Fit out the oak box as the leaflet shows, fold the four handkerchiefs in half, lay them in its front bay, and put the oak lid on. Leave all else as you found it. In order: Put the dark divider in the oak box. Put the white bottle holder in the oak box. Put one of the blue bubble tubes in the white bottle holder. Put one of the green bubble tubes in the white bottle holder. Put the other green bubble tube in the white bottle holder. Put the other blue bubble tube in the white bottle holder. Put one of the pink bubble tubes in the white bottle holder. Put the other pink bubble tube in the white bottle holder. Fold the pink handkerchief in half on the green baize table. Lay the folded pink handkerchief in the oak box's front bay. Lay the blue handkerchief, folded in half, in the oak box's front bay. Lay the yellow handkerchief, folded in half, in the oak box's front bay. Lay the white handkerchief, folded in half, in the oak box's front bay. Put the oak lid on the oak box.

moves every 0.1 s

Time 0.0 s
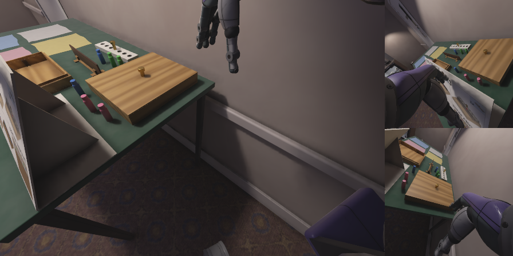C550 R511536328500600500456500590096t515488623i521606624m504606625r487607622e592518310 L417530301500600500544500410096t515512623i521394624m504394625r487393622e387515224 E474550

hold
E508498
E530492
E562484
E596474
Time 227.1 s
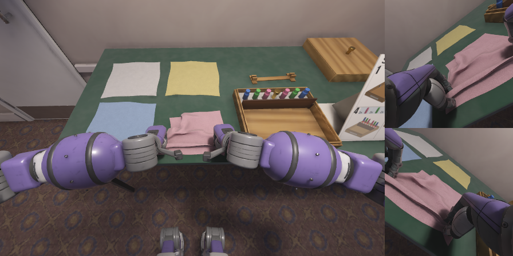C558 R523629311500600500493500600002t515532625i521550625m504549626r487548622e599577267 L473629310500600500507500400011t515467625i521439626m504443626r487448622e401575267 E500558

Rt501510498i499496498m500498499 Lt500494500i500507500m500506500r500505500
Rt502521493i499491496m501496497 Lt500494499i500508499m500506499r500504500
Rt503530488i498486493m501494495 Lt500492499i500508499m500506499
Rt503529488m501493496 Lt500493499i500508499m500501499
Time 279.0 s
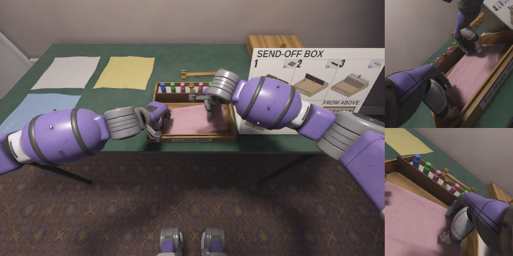C558 R516622347500600492499508600044t515518624i521577625m504577625r488576622e582571287 L473622331504599513468514406049t515488624i521423625m504423625r488422621e395566268 E500558

R501490499 L500489505499497500500t500495500
R504488497501500500500 L501487509497494501500
R507485496502500500500 L502484513496490501500
R510482495503500500500 L502482516495487501500
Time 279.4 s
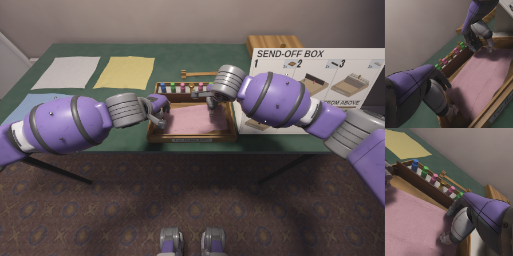C558 R518616345500600494499506600045t515516624i521577625m504577625r488578621e584569287 L473616335502600509478510403046t515484624i521423625m504423625r488422621e397565272 E500558

R511480495504500500500 L502481517494485501500
R512480495504500500500 L502482517494486501500
R510482495503500500500 L502483516495487501500
R507488497502500500500 L501488511497491501500e512494515
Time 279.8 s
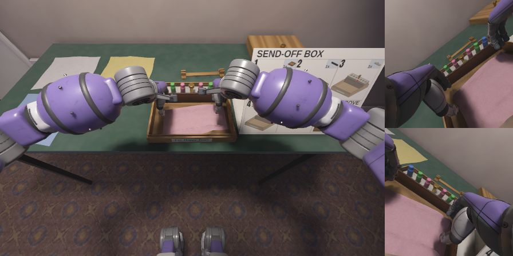C558 R522608344500600499499501600045t515516624i521577625m504577625r488578621e590566284 L473608341500600501498501400046t515484624i521423625m504423625r488422621e404564280 E500558

R505492498 L501492507498494501500
L500496504
hold
L500500500500500500500
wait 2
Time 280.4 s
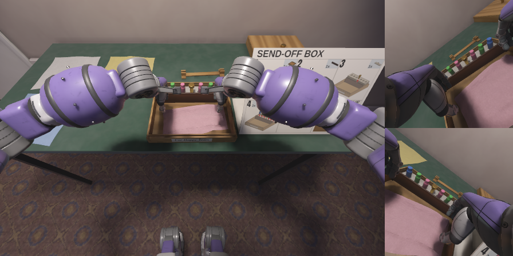C558 R523607343500600500499500600045t515516624i521577625m504577625r488578621e591565284 L474607343500600500501500400046t515484624i521423625m504423625r488422621e406563283 E500558

B500502500
B500504500
B500506500
B500507499
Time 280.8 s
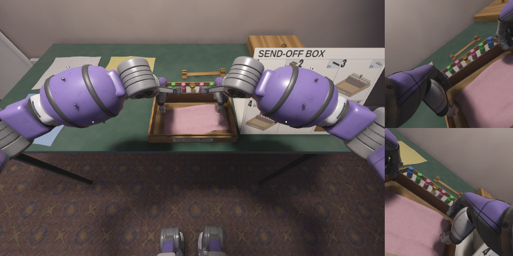C558 R523607343500600500499500600045t515516624i521577625m504577625r488578621e591565284 L474607343500600500501500400046t515484624i521423625m504423625r488422621e406563283 E500558

B500509499
B500511499
B500514500
B500516499
